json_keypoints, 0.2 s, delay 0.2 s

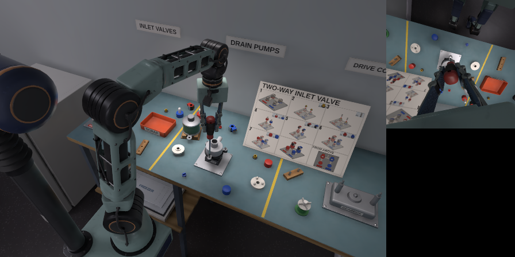R 414 -101 249, -1 0 -100, -49 87 1, 31. Base. Camera -224 -368 868, 65 35 -68, 45 -89 -2
{"arm": {"points": [415.2, -101.4, 369.0, 426.4, -123.1, 248.8, 401.6, -79.1, 249.2]}, "base": [0.0, 0.0, 0.000]}

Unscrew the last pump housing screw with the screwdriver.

{"arm": {"points": [414.2, -99.5, 369.0, 410.3, -108.0, 249.0, 416.8, -89.1, 249.1]}, "base": [-0.1, -0.1, 0.000]}
